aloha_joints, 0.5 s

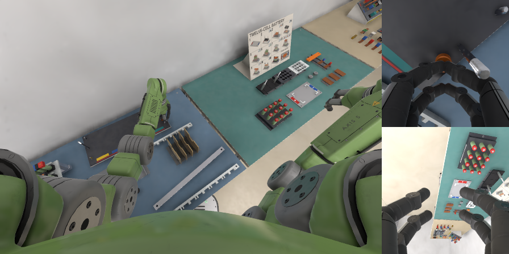R joints 46 -24 91 73 125 142 34, 393 -522 383, 36 -35 -86, 71 71 0, 40, tips 18 -28 147, 18 28 147, -18 28 147, -18 -28 147. L joints -5 13 35 42 144 110 -45, 574 154 45, 1 1 -100, 97 -25 1, 0, tips 18 3 145, 18 -7 145, -18 -5 146, -18 5 146. Torso joints 839. Base. Head 0 62. Camera 93 -2 817, 47 0 -88, 0 -100 0
[-0.090, 0.231, 0.620, 0.734, 2.516, 1.914, -0.780, 0.00, 0.018, 0.003, 0.145, 0.018, -0.007, 0.145, -0.018, -0.005, 0.146, -0.018, 0.005, 0.146, 0.804, -0.421, 1.596, 1.267, 2.189, 2.472, 0.594, 0.32, 0.018, -0.028, 0.147, 0.018, 0.028, 0.147, -0.018, 0.028, 0.147, -0.018, -0.028, 0.147, 0.839, 0.000, 0.000, 0.000, 0.000, 1.082]

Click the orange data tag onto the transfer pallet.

[-0.088, 0.217, 0.632, 0.739, 2.513, 1.935, -0.794, 0.00, 0.018, -0.025, 0.126, 0.018, 0.034, 0.116, -0.018, 0.034, 0.115, -0.018, -0.034, 0.115, 0.804, -0.420, 1.600, 1.263, 2.186, 2.475, 0.592, 0.32, 0.018, -0.028, 0.147, 0.018, 0.028, 0.147, -0.018, 0.028, 0.147, -0.018, -0.028, 0.147, 0.838, 0.000, 0.000, 0.000, 0.003, 1.081]
